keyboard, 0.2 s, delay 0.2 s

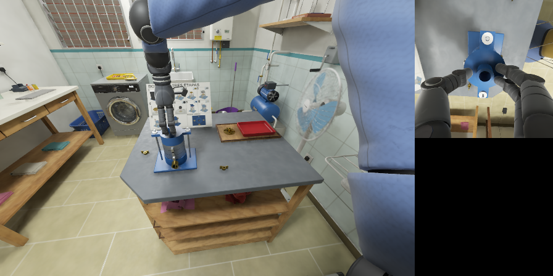R -158 306 508, 0 100 0, 13 0 -99, 47, tips 0 -36 177, 15 34 178, -15 34 178. Base. Head -12 36. Camera 507, 0 58 81, 100 0 0

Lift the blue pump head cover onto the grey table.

> x6 thumb 0 5 0 index 0 -4 0 middle 0 -5 0
